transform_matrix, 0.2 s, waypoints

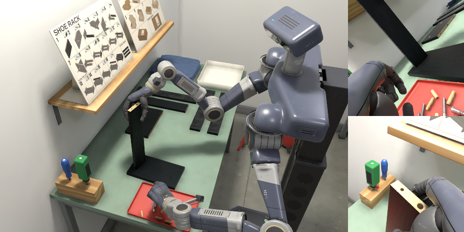R 592 109 302, -6 45 -89, 97 23 6, 40, tips 15 19 124, 21 74 126, 5 74 125, -13 74 121, -27 77 109. L 428 288 69, 37 -30 -88, -67 57 -48, 7, tips 18 -31 106, 18 -63 108, 6 -44 74, -10 -40 66, -21 -39 60. Base. Camera 131 1002 1093, 24 -75 -62, -95 -31 0
right matrix: -0.233 0.971 -0.056 0.592 0.864 0.233 0.446 0.109 0.446 0.055 -0.893 0.302; gripper: 0.040; thumb: 0.015 0.019 0.124; index: 0.021 0.074 0.126; middle: 0.005 0.074 0.125; ring: -0.013 0.074 0.121; little: -0.027 0.077 0.109
left matrix: -0.644 -0.667 0.374 0.428 -0.765 0.569 -0.302 0.288 -0.011 -0.480 -0.877 0.069; gripper: 0.007; thumb: 0.018 -0.031 0.106; index: 0.018 -0.063 0.108; middle: 0.006 -0.044 0.074; ring: -0.010 -0.040 0.066; little: -0.021 -0.039 0.060
base: 0.000 0.000 0.000

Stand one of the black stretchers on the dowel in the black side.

right matrix: -0.113 0.993 -0.038 0.592 0.898 0.119 0.423 0.114 0.424 0.014 -0.905 0.312; thumb: 0.016 0.019 0.125; middle: 0.005 0.074 0.126; little: -0.028 0.076 0.109
left matrix: -0.644 -0.667 0.373 0.428 -0.765 0.569 -0.301 0.288 -0.011 -0.480 -0.877 0.069; middle: 0.006 -0.043 0.074; ring: -0.010 -0.040 0.065
